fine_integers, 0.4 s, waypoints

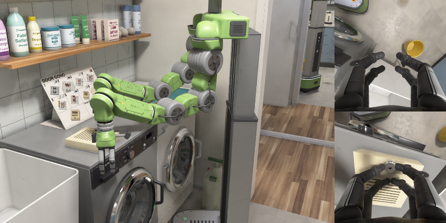R 544 134 913, 7 -1 -100, 13 99 0, 18, tips 18 -17 147, 18 17 146, -18 8 143, -18 -8 143. L 447 518 949, -2 9 -100, -17 98 9, 25, tips 18 20 146, 18 -20 147, -18 -20 146, -18 20 146. Base. Camera 190 1635 1573, 3 -94 -34, -100 -4 0
54399,13438,91326,2005,30679,-55,1848,1839,-1730,14652,1842,1717,14643,-1842,773,14314,-1842,-813,14323,44683,51807,94868,2680,-31144,-1395,2473,1805,2032,14626,1842,-2042,14661,-1842,-1983,14643,-1842,1984,14643,0,0,0

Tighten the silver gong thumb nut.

53504,12114,91291,15841,26446,-546,328,1894,-918,14356,1842,444,14153,-1842,598,14232,-1842,-626,14254,44695,51809,94854,2681,-31146,-1407,2443,1802,2032,14621,1842,-2045,14666,-1842,-1964,14659,-1842,1965,14659,0,-3,3
